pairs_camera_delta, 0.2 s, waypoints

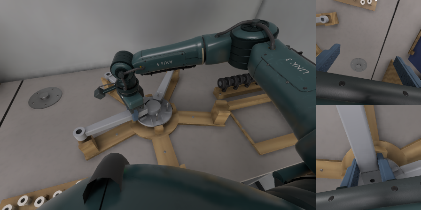R -94 32 549, -2 66 76, -55 -64 54, 35. L -467 -59 186, 0 65 76, -97 19 -17, 110. Base. Head -15 49. Camera 526, 0 -65 -76

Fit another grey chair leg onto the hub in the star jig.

R: position x=+0 y=+3 z=+4 rotation rx=-0.1 ry=-0.2 rz=+0.1 grip=-11 | L: position x=+0 y=+0 z=+0 | base forward=+0 left=+0 turn_left=+0.0 | head pan=+0.2 tilt=-0.1
